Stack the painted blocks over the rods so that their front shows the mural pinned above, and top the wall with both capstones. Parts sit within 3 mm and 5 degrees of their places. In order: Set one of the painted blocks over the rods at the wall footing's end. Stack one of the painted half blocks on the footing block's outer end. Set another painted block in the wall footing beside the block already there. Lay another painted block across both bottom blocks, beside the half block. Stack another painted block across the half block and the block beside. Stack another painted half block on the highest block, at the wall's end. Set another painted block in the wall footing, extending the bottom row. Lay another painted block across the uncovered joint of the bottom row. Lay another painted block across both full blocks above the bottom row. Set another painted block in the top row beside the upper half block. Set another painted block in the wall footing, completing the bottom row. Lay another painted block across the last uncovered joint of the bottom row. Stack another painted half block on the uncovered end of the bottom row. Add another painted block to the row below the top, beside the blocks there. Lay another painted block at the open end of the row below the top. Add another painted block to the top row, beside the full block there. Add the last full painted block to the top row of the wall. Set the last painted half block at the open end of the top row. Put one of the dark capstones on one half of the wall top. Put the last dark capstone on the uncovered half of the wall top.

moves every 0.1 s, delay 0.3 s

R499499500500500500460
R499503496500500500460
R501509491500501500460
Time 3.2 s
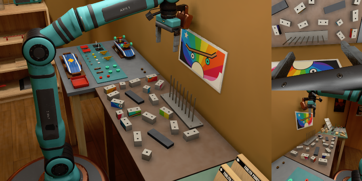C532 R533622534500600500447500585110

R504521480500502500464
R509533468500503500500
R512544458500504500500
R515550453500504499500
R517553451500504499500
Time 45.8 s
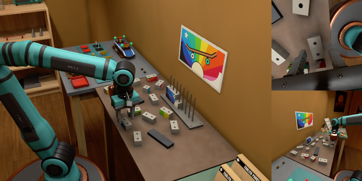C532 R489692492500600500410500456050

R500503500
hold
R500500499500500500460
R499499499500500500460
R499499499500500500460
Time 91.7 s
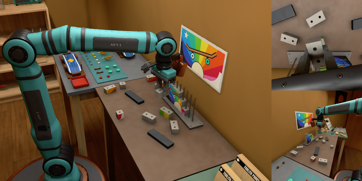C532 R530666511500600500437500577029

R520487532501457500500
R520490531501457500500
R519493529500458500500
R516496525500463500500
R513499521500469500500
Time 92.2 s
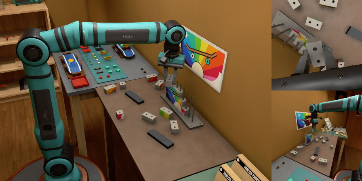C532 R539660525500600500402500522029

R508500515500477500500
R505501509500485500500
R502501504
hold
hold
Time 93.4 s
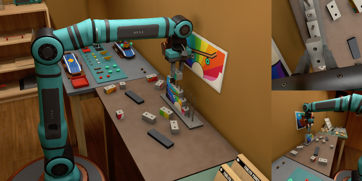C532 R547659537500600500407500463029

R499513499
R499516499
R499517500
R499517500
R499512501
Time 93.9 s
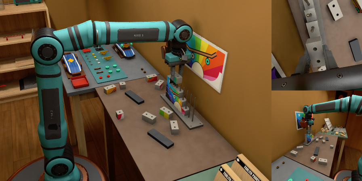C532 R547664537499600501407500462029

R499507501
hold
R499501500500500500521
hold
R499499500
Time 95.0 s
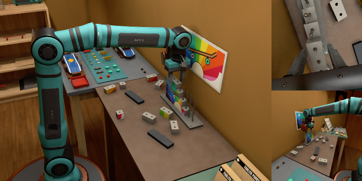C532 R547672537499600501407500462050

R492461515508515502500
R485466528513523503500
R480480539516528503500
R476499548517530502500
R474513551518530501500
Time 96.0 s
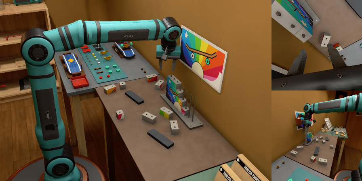C532 R537662558503596528401500512050

R495539521509515496500
R498529513506510497500
R499520507504506498500
R499511503502503499500
hold
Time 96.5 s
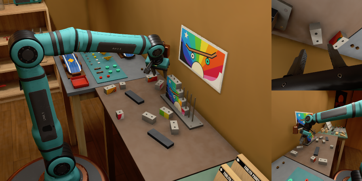C532 R532681574520589542410500543050

hold
hold
hold
R499509499
R499518499
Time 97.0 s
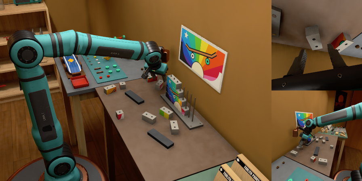C532 R532687576524587544412500548050

R499523499
R500520499
R499514499
R499508500
hold
R499500500
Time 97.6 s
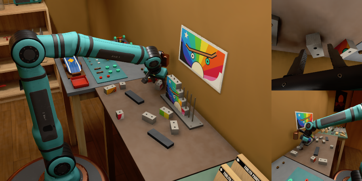C532 R532694576524587544412500548050

hold
R499499499500500500460
R499499499500500500460
R499499499500500500460
R499499500500500500470
hold
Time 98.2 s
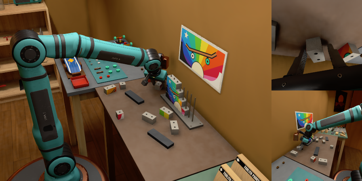C532 R532696576524587544412500548050

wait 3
R498492498500503500500
R496487495500508499500
R490485486500519499500
R483489476500528499500
R478494468500532500500
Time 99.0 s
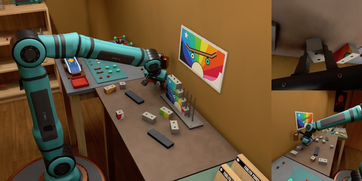C532 R532696576524587544413500549030

R477498465500531500500
R481500471500523500500
R486500479500516499500
R492499488
hold
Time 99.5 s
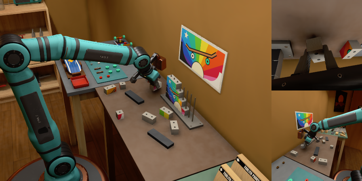C532 R525692566538587532437500577030

hold
hold
R499504500
R499509500
R499510499
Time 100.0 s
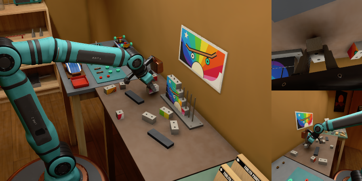C532 R522692560543586526448500585030

R499507499
hold
R499501500500500500521
hold
hold
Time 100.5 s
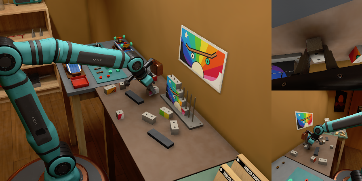C532 R521696560543586526448500585030

hold
R499499499500500501500
R499498499497500505500
R500498499494500511500
R500497500490500516500
R500498500488500519500
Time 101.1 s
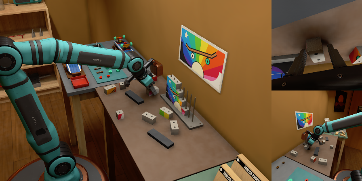C532 R521696560542587526448500585051

R499497500487500521500
R499497500487501521500
R499497500488500520500
R499497500490500517500
R499498499493500511500
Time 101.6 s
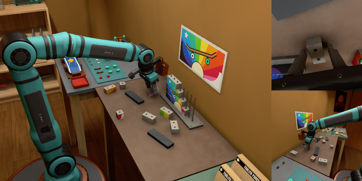C532 R521696560519598512448500585051

R499498499
hold
hold
hold
R499499501
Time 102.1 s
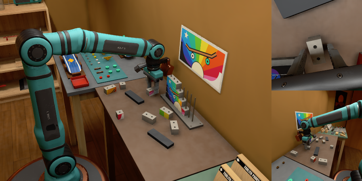C532 R521695560500600500448500586051

R499499501500500500460
R499499501500500500460
R499499500500500500460
R499499499500500500471
hold
hold
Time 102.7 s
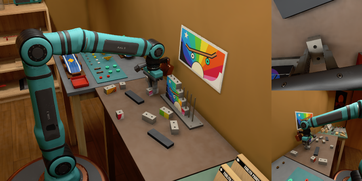C532 R521695560500600500448500586029

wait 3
R500490499500501500500
R500480496500504500500
R503465487500512500500
R505455477500522500500
R509450467500530500500
R511452461500534500500
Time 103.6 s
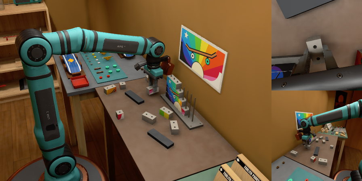C532 R522691560500600500451500587029

R514456456500536500500
R516461454499537500500
R519466452499538500500
R522470451499538500500
R526474450499539500500
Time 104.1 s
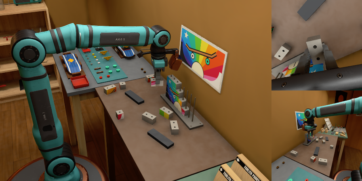C532 R526671544500600501495499600029

R529478450499539499500
R533483451499538500500
R537486452499537500500
R541489455499536500500
R544492458499535500500
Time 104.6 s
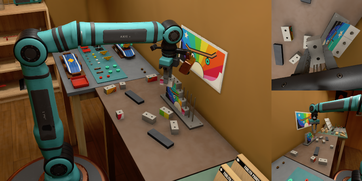C532 R537660523500600500551500586029

R542496466499530499500
R537498473500525499500
R527501482500517499500
R518501490500511500500
R509501495
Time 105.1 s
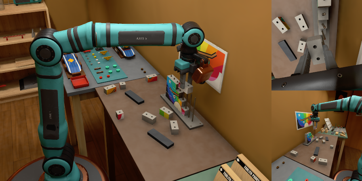C532 R555656505500600500587500549029

hold
hold
hold
hold
hold
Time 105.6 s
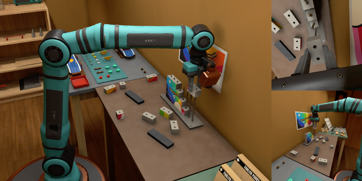C532 R562657501500600500593500538029

R498498501
R498498502
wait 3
R499504499
R499510499
R499513499
R498513500
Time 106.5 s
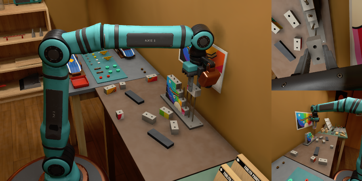C532 R561657502500600500593500538029

R498518500
R498527500
R499538500
R499544500
R499544500
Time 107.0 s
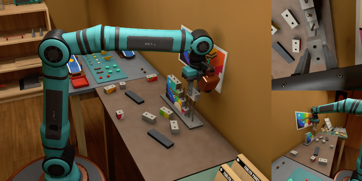C532 R561663501500600500593500538029

R498538500
R498525500
R498513501
hold
R499500501500500500521
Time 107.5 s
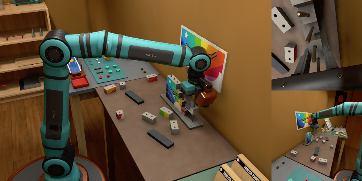C532 R562681501500600500593500538029

hold
hold
hold
hold
hold
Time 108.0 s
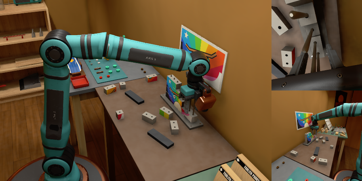C532 R562685501500600500593500538050

R498491500
R498481500
R499462500
R498448502499499499500
R492441510499492499500
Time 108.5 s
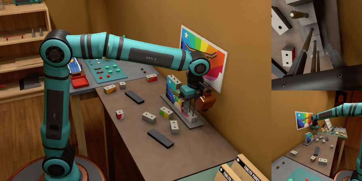C532 R561684501499600500593500538050

R484443521498484499500
R476455534497476499500
R469467544497472498500
R464481551497470497500
R463491554498470497500
